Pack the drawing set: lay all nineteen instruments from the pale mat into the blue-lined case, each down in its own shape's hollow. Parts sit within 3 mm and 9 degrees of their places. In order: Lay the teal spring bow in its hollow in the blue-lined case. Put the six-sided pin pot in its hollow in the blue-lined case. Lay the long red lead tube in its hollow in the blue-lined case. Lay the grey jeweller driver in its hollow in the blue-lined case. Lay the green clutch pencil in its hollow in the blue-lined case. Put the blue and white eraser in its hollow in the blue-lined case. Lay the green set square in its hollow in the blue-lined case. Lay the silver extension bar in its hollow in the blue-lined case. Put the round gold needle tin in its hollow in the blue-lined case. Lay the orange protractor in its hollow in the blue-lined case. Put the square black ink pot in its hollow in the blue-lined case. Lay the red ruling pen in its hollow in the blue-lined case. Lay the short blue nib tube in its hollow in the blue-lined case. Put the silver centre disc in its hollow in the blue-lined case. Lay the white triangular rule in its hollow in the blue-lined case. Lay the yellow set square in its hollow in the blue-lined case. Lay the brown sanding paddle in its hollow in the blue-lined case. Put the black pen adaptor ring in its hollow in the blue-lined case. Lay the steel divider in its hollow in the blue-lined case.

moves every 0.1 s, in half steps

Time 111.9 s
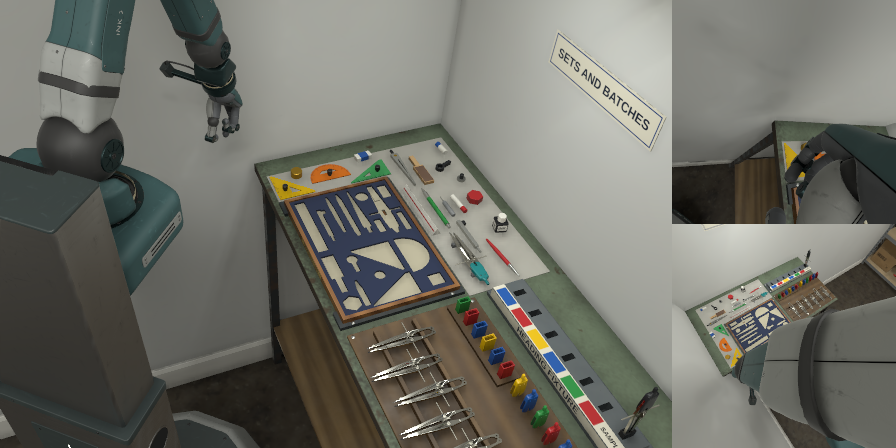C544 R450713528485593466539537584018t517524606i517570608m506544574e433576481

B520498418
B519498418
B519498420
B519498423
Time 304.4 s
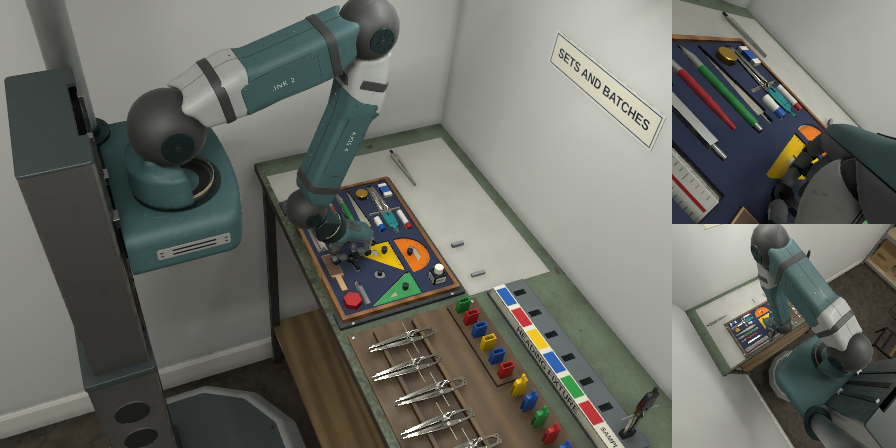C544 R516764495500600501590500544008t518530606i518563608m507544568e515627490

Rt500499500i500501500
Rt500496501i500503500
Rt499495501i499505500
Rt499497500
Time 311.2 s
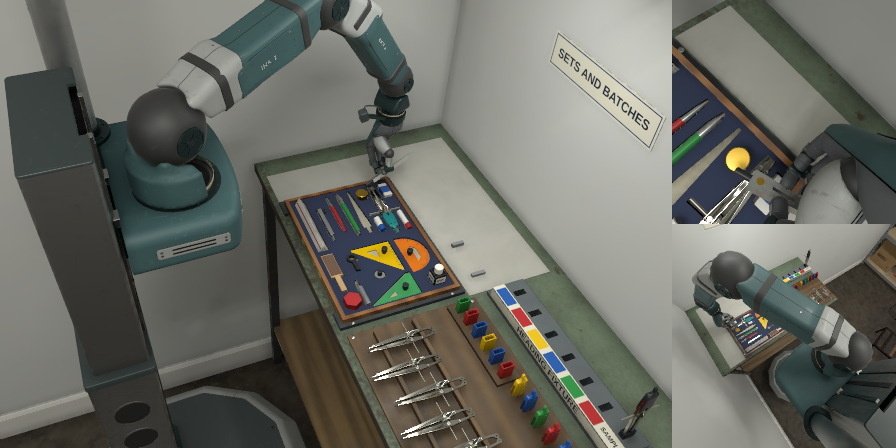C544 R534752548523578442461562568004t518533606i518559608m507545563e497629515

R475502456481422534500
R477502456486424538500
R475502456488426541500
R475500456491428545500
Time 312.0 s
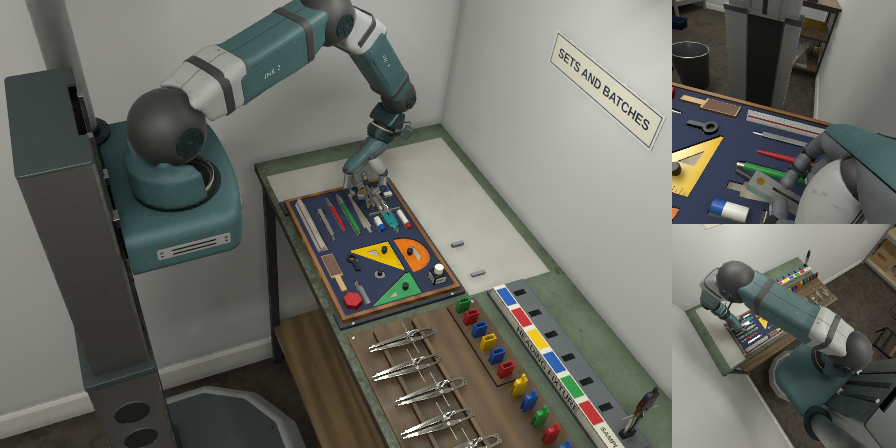C544 R525753530524590463404517480004t518533606i518559608m507545563e499637515

R485526473504464538500
R490534485502480522500
R496536496501494508500
R498524500
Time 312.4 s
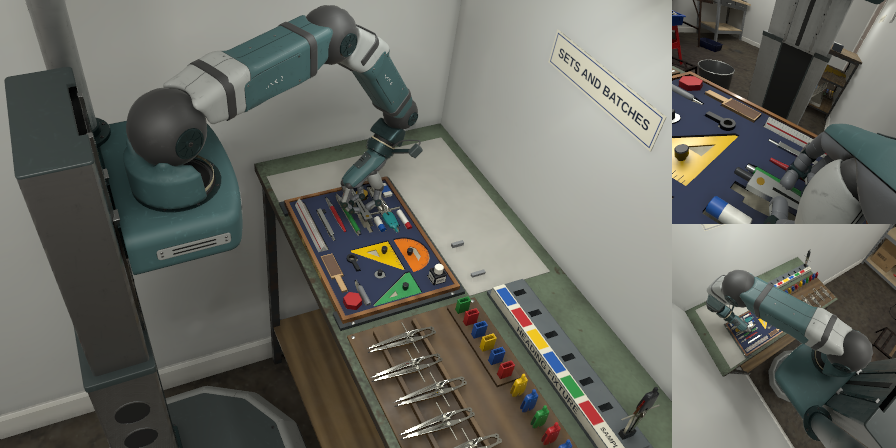C544 R522760526513594467407500463004t518533606i518559608m507545563e501646515

R500508500
hold
hold
R500500502502498500500
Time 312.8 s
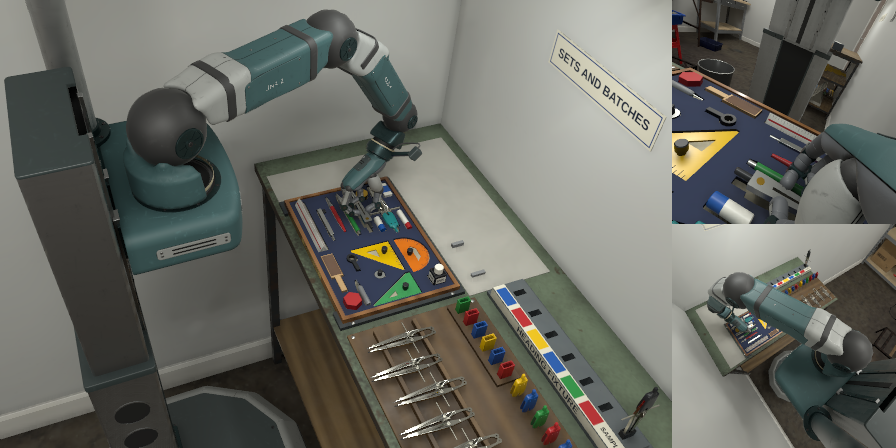C544 R522761526513594467407500463004t518533606i518559608m507545563e501647515

R500502504
R500508502502498500500
R500512500t500504498i501494497
R500508500t500501499i500498499
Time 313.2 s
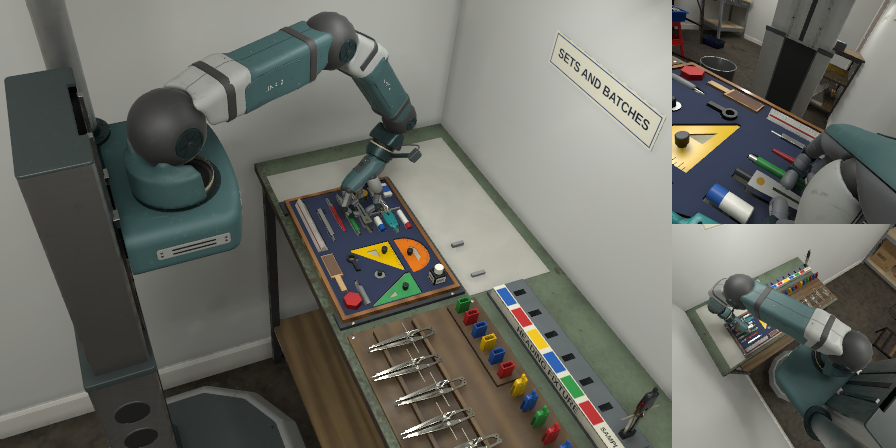C544 R522763527513594469407500462004t518533606i518559608m507545563e501648515

Rt500499500i500501500
Rt500496500i500503500
Rt500495500i500505500
Rt500497500i499505500m500499503
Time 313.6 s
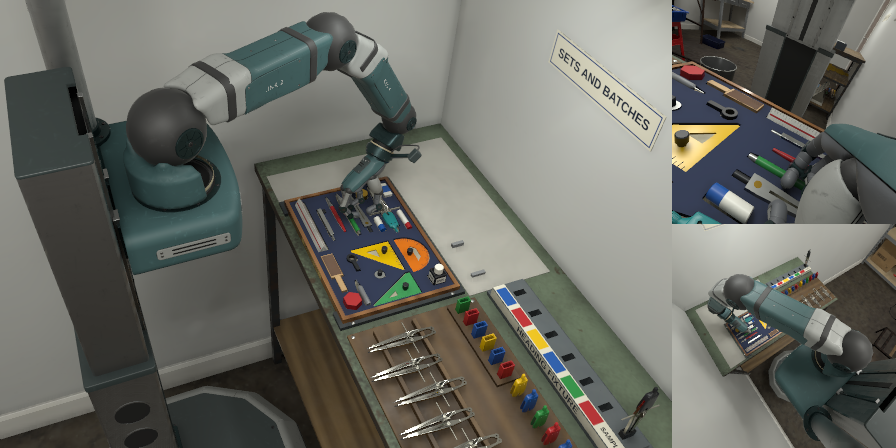C544 R522763527513594469407500462010t518529606i518563608m507545563e501648515

Rm500499507
Rm500498507
Rm500500506
hold
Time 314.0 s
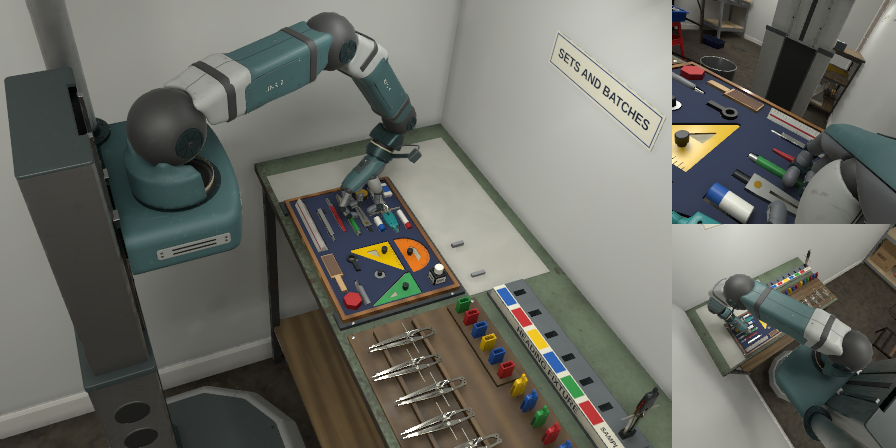C544 R522763527513594469407500462010t518529606i517565608m507543571e501648515

hold
R500486500
R500468500t499494500i500506499m500500501
R500452500t498485505i498517505m500500502
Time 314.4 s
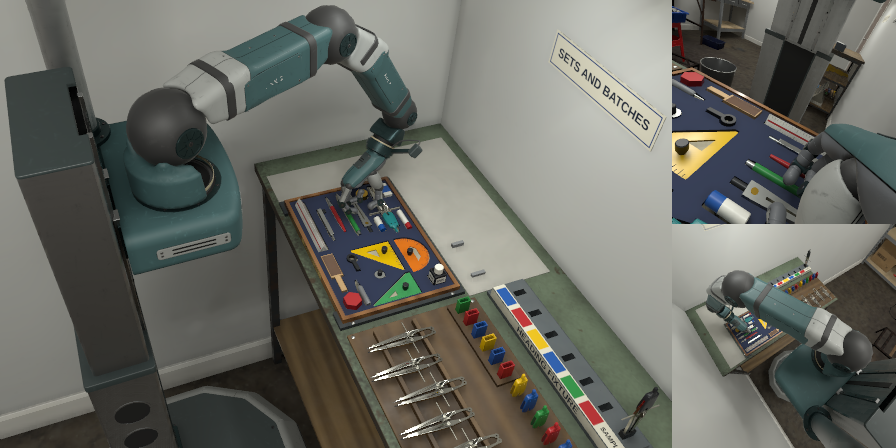C544 R522759527513594469407501462016t518525606i517568608m507544572e501645515

R500442500t498483513i498524516
R502430502t498479517i498519516
R502420502502500500500t500484512
R502412504504500498500t501490505i500504502m499500501
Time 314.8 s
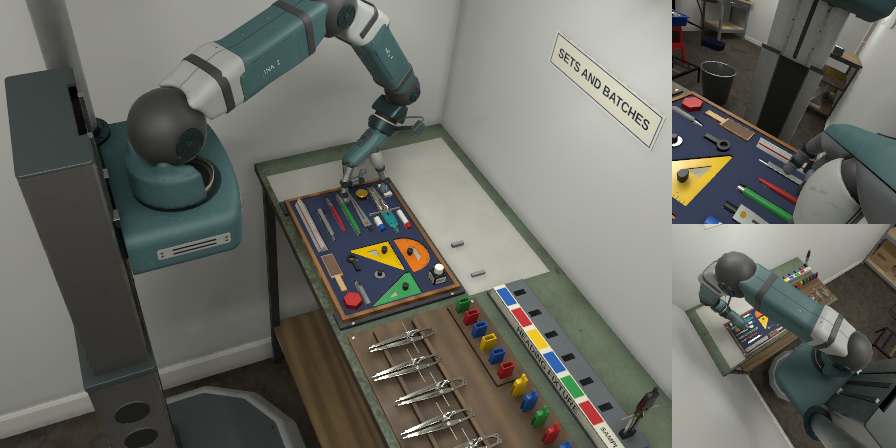C544 R523743527514594470408502462051t516502624i515591625m507544574e499631514

R503410508504500496500t500497501i500502501
R505414512505500493500t500499500
R508426515509498491500t499500500
R510450521513498489500
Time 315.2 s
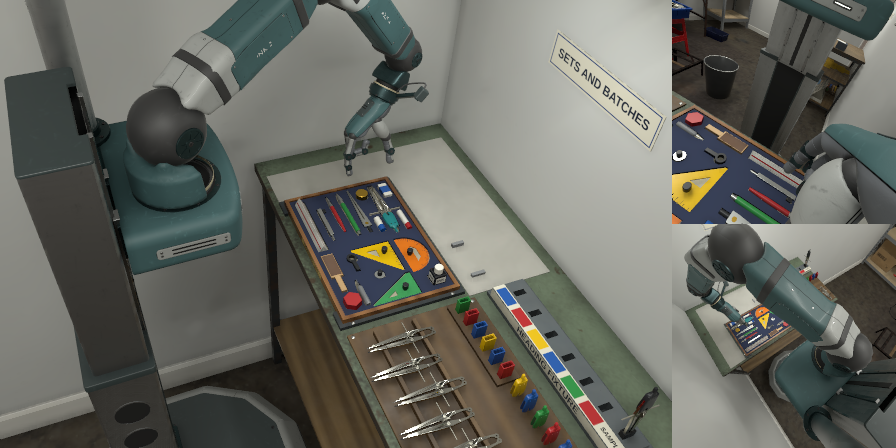C544 R524726531520595476408510462053t516501624i515593626m506544574e495615510

R513476525516498484500t499500500
R513496525516498484500
R510504521513498487500
R507504511507500493500
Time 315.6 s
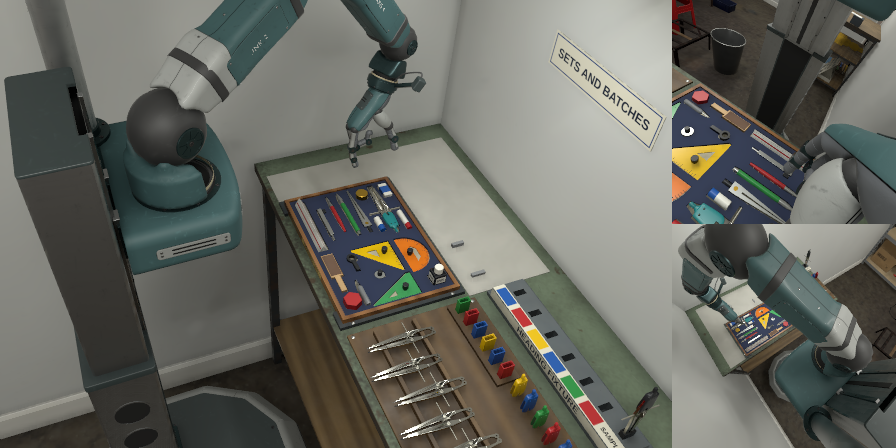C544 R527724536530594487410523462053t515501624i515593626m506544574e492609509

hold
hold
hold
hold
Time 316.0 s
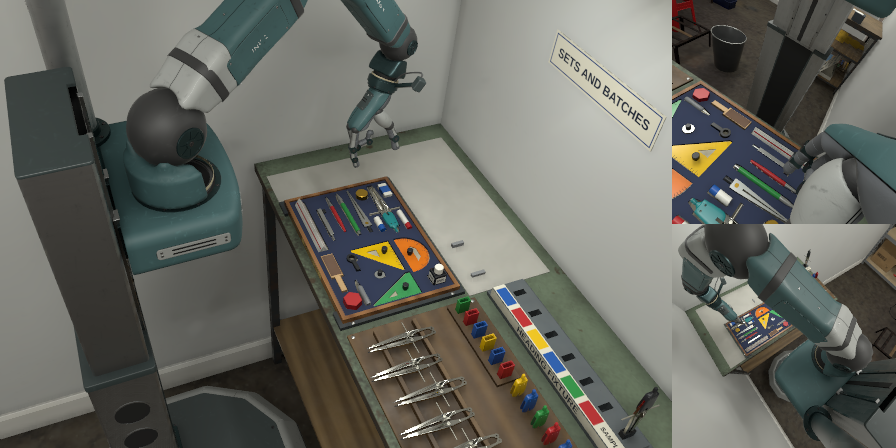C544 R527725536530594487410524463053t515501624i515593626m506544574e492609509

hold
hold
hold
hold
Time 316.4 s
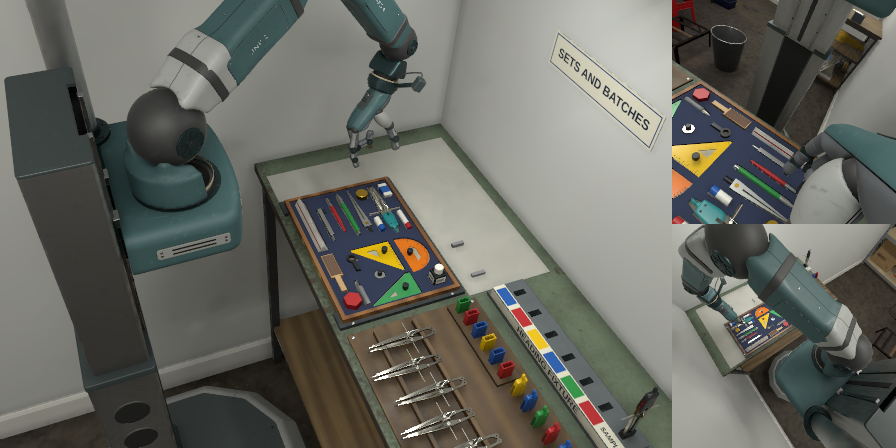C544 R527725536530594487410524463053t515501624i515593626m506544574e492609509

hold
hold
hold
hold
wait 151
done
